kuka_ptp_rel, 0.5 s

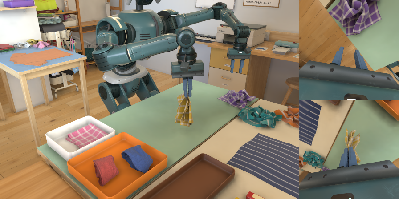R joints 84 44 -69 82 -96 102 82, 541 -263 187, 6 6 -100, -71 -70 -8, 3. L joints 114 54 -123 100 103 -75 -11, 468 295 119, -1 0 -100, -77 -63 1, 35. Torso joints 293. Base. Camera 1028 -982 565, -62 66 -42, 73 69 -1

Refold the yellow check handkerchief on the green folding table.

R: PTP_REL {A1 -4.02, A2 0.92, A3 -0.24, A4 3.66, A5 -1.47, A6 -5.26, A7 2.17}
R: GRIP(1.6)
L: PTP_REL {A1 0.03, A2 0.02, A3 0.00, A4 0.06, A5 -0.02, A6 -0.01, A7 0.05}
